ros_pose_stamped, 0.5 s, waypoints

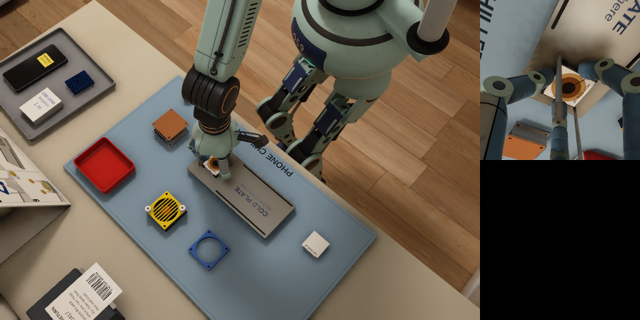R 424 194 40, 0 0 -100, 96 27 0, 34, tips 0 -15 147, 26 14 146, -26 14 146. Base. Camera 602 598 888, -23 -40 -89, -86 51 -1
pose: {position: {x: 0.4238, y: 0.1939, z: 0.0400}, orientation: {x: -0.603, y: -0.798, z: 0.002, w: 0.001}}
gripper: {position: 0.0337}
thumb: {thumb_x: 0.0000, thumb_y: -0.0154, thumb_z: 0.1468}
index: {index_x: 0.0263, index_y: 0.0141, index_z: 0.1464}
middle: {middle_x: -0.0257, middle_y: 0.0141, middle_z: 0.1465}
base: {forward: 0.0000, left: 0.0000, turn_left: 0.000}

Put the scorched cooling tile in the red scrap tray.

pose: {position: {x: 0.4239, y: 0.1940, z: 0.0634}, orientation: {x: -0.603, y: -0.798, z: 0.001, w: 0.001}}
gripper: {position: 0.0141}
thumb: {thumb_x: 0.0000, thumb_y: -0.0101, thumb_z: 0.1436}
index: {index_x: 0.0168, index_y: 0.0108, index_z: 0.1431}
middle: {middle_x: -0.0150, middle_y: 0.0098, middle_z: 0.1427}
base: {forward: 0.0002, left: 0.0000, turn_left: 0.000}
